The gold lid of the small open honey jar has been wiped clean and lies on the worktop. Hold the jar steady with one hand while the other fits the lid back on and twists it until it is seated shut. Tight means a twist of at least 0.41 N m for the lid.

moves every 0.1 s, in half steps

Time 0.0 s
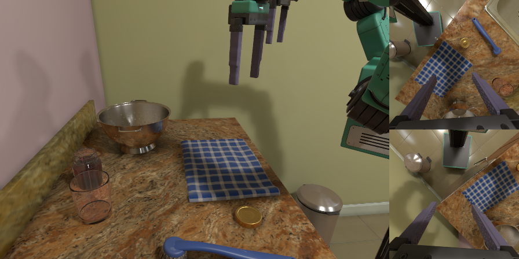C524 R566514459500600500437500423080e634484462 L527528379500600500437500423080e578493332

R504498500 L504498500
R502506492497486503500 L497502501500506504500e492508494
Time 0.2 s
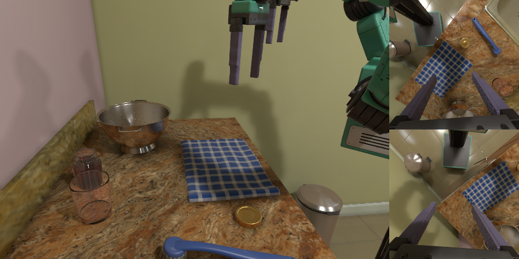C524 R566515459500600500438500422080e634484462 L527528379500600500436500423080e578493332

R497518479493466506500e502510534 L488510503500516509500
R493530464491446509500e502518554 L479518503499526513500
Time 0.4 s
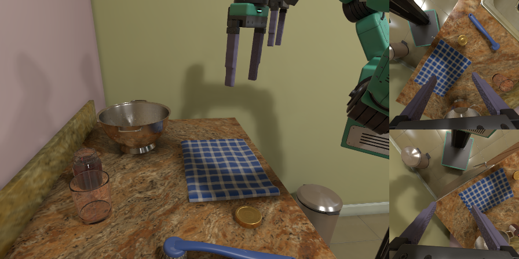C524 R565517455498600497451496413080e634485465 L525529379496600501430498428080e577494331

R489540453487428514500 L470524504498532514500
R485546447487418518500 L463528505498538519500
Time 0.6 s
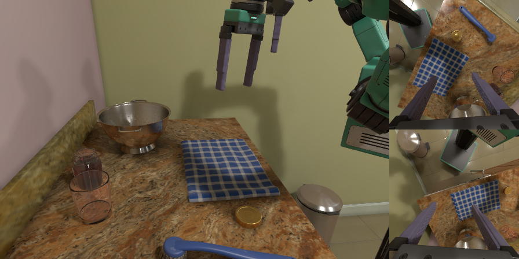C524 R563522450494599491479489403080e634487471 L521532380490600501422493438080e575496329

R485548442487414523500e501522540 L459532503496542522500
R487548439488412525500e499524539 L457534502493544525500
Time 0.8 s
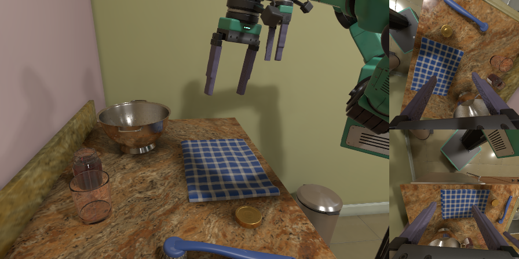C524 R561528443490598484513485402080e635489476 L516536380482598501414484452080e573500327

R488546441491412529500e493528539 L456532504490546526500
R487546443494412532500e489532537 L455532506488546525500
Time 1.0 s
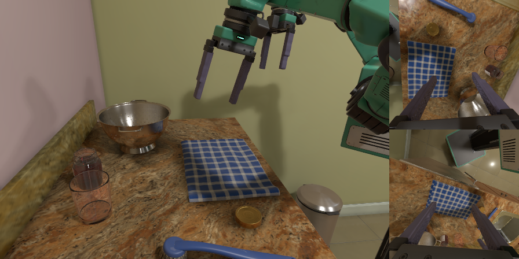C524 R559533437485596477546486412080e634492480 L510540381473596501409474469080e572504325

R485548442495414535500e487536533 L455534506486546525500
R485548442498416539500e483538532 L454534503485544524500e478542485
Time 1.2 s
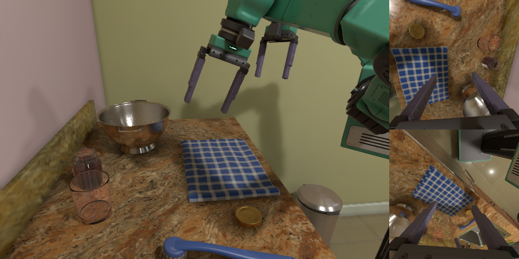C524 R557539430481594470573493432080e632496483 L505544381464593501407465486080e570507323

R485548442499418541500e482540529 L454532503482542525500e480540486
R486546440499420544500e481540527 L456532504480542524500
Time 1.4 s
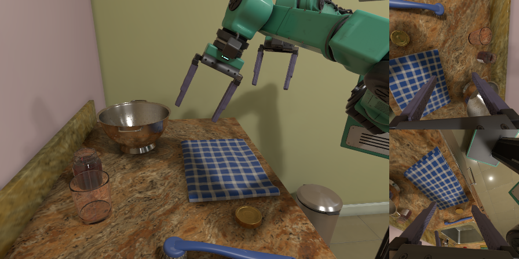C524 R555544424477590463591506458080e630500486 L500548382456590501410456504080e568512322

R487546443502420547500e478542523 L456532504477542525500
R487546443505422551500e476544518 L456532504477540527500
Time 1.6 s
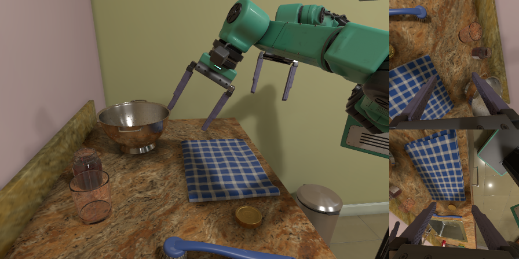C524 R554548419474587459596519480080e628505489 L496551382451587501415451518080e567513321

R487546443506424554500e476546513 L458532505475540526500
R485546442508426554500e475546511 L456530504473538525500
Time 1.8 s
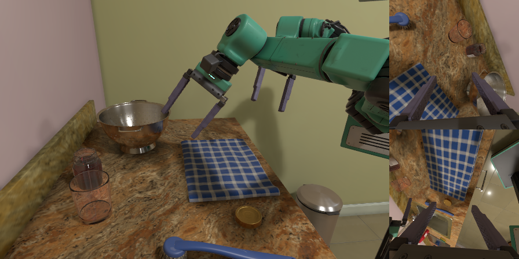C524 R552554411470582451589542515080e625509490 L489556383441581501426445540080e567514321

R485548442509428557500e474544508 L454530503473536525500
R485548442512432561500 L454532503471536524500
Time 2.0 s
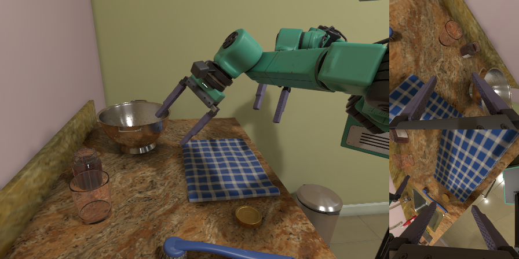C524 R550560405467577445571559539080e622514491 L484559383434575502438444555080e567514321

R486548445513434563500 L455530501469534525500
R486548445514436566500 L457530502468532527500
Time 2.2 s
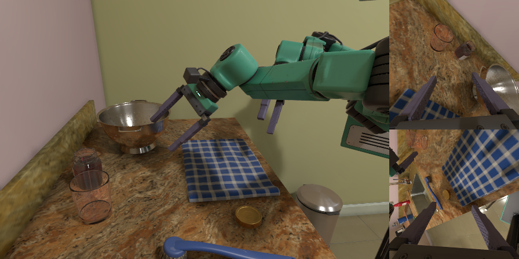C524 R548565398463571440543570557080e619519491 L479563384428569502451447569080e565514322

R486548445515438568500e474540490 L457530502466532526500
R484546444517442572500e474536486 L454530503464530525500
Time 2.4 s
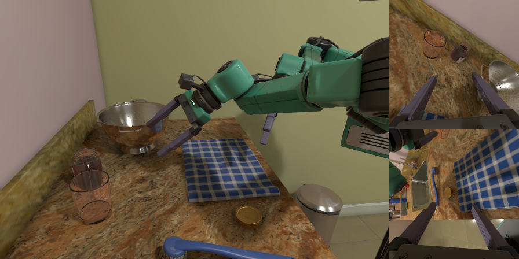C524 R546570392460564435509574567080e617523490 L474566384422562502465453581080e563515323

R484546444519446573500 L454530503464528525500
R486548445519448573500 L457530502464526525500
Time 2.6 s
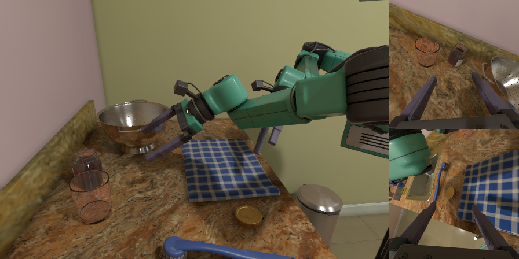C524 R544575385457558431475566571080e613528488 L469570385417555502478463590080e560518324

R485548447520450575500 L457528502461524526500
R485548447521454578500 L458528505460522525500
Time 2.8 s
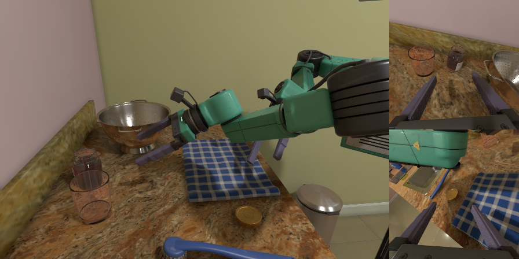C524 R543578381456553427452555569080e610535486 L465573385413549502486472595080e557522325

R485548447523458579500 L460526506460520524500
R485544451521464574500 L467522505466518522500
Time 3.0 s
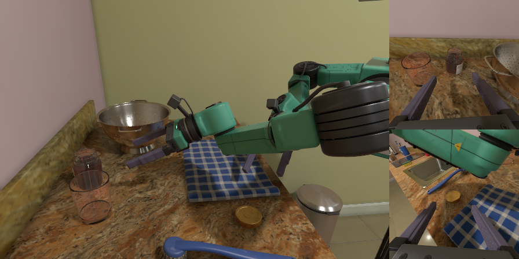C524 R541585373453544423424525560080e608545482 L459577386409541502497489599080e554529326

R488538459519472564500 L475516502474514519500
R495526473512484541500 L485510500483508512500
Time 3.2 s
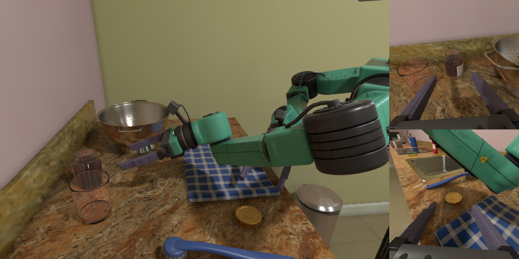C524 R539589369452539421416504553080e608554479 L456579386406535503502498600080e552535326

R500510491505494518500
hold
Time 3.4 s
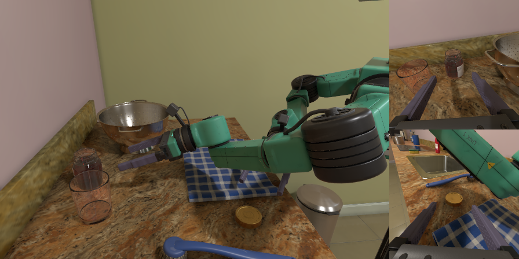C524 R539589368452538421415500552080e608557477 L456579385406534503503500600080e552538326

R503498503
hold
hold
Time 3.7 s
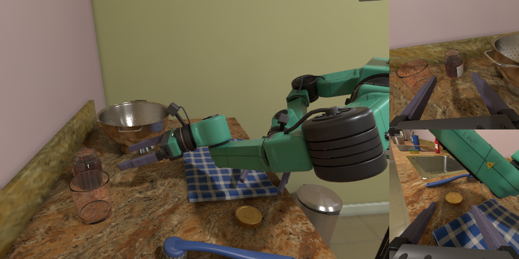C524 R539589369451537421415500552080e608557478 L456579386406534503503500600080e552538326

hold
L504494500
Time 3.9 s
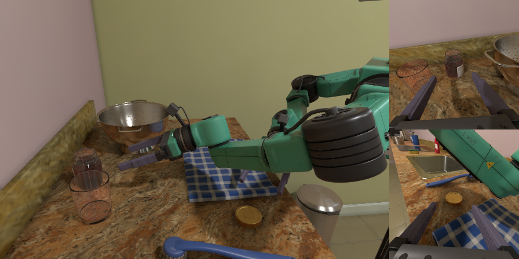C524 R539589368451537421415500552080e608557478 L456579386406534503503500600080e552538326

R504496502
hold
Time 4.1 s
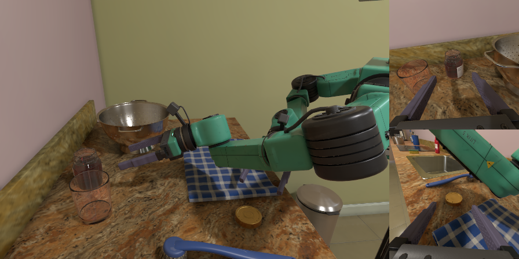C524 R539589369451537421415500552080e608557478 L456579386406534503503500600080e552537326

hold
R502500496 L500498500
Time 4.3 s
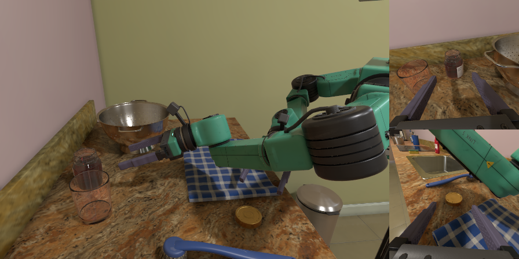C524 R539589369451537421415500552080e608557478 L456579386406534503503500600080e552537326

R491508481 L480502500
R481516465 L455508497500498500500e497606516
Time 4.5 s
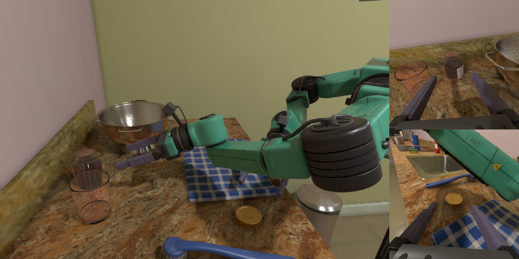C524 R538590366451537421415500552080e607558476 L453579386406534502502500600080e552542326

R472522452500502500500 L434518496e495620535
R469524448 L422526501499498502500e486598555
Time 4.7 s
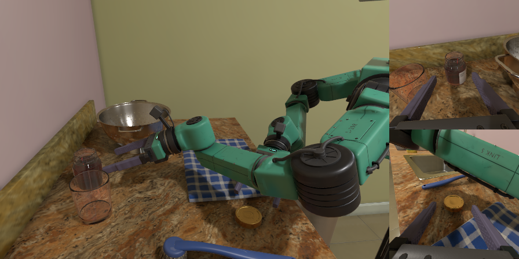C524 R534593360451537421415500553080e605560470 L444582385406535502501500600080e552555329

R475520455 L427526506e479570563
R481516465 L436520505
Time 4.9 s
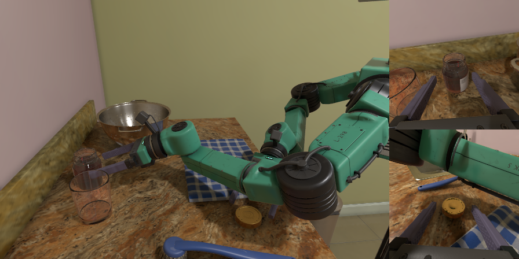C524 R531595355451538421415500553080e603562464 L436586386406535501501500600080e549563336

R488510474500502500500 L447516504
R493506481 L457512502
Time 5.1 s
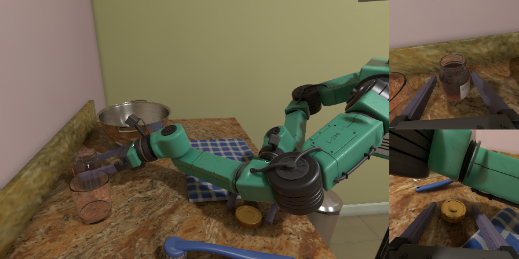C524 R529597353451538422415500553080e602562459 L430588386406534501501500600080e547566342

R498502490 L467508500
R502500496 L478504501
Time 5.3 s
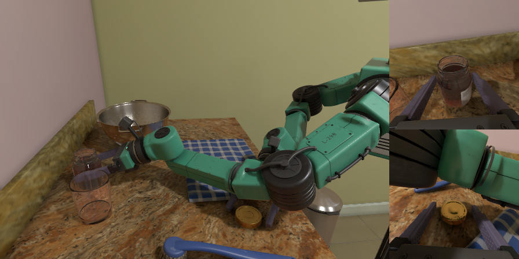C524 R529597352451538422416500553080e602563458 L426589386406534501501500600080e546568346

L491500500
hold
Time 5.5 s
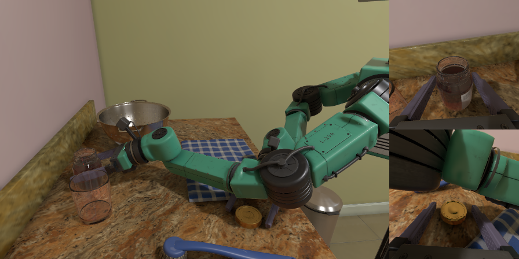C524 R529597352450538422416500554080e602563458 L426589386406534501501500600080e545568348

hold
R503498499499500502460 L503496499500500500460
R502498501499500502460 L503496499500500500460
